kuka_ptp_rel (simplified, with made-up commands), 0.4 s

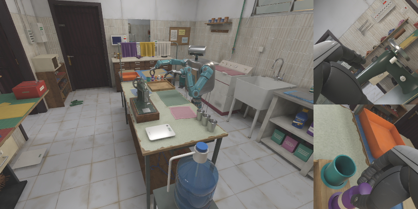R joints 68 79 -57 105 48 -78 72, 515 -513 933, 3 -2 -100, 71 -70 3, 20, tips 16 28 124, 21 60 125, 4 64 125. L joints 46 13 -7 136 6 -93 14, 557 226 1102, 64 0 -77, -77 0 -64, 96, tips 15 12 123, 21 -106 124, 4 -106 125. Torso joints 248. Base. Camera 1195 1628 1576, -30 -84 -46, -94 33 1

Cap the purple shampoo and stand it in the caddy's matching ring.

R: PTP_REL {A1 -1.17, A2 -0.10, A3 -0.55, A4 -0.22, A5 -0.85, A6 1.35, A7 0.90}
R: GRIP(4.6)
